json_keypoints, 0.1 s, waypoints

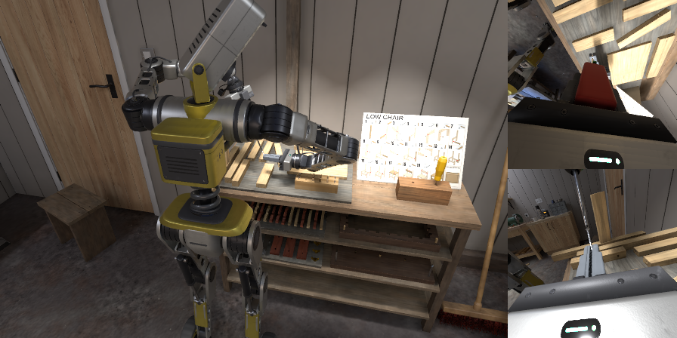R 419 -95 887, 8 100 -1, 100 -8 0, 2. L 425 -23 1065, -4 -36 -93, 86 -48 15, 42. Base. Camera -807 -407 1620, 81 25 -53, 26 -96 -4
{"right": {"points": [409.7, -215.1, 887.7, 408.0, -94.6, 886.9, 430.1, -96.3, 886.9]}, "left": {"points": [428.9, 20.3, 1177.2, 451.2, -37.7, 1070.0, 397.8, -8.0, 1060.7]}, "base": [0.0, 0.0, 0.000]}

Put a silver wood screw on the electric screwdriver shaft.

{"right": {"points": [409.8, -214.9, 888.7, 396.7, -93.6, 887.8, 440.7, -96.9, 887.8]}, "left": {"points": [429.6, 19.8, 1180.4, 447.4, -34.6, 1071.8, 402.8, -9.6, 1064.2]}}
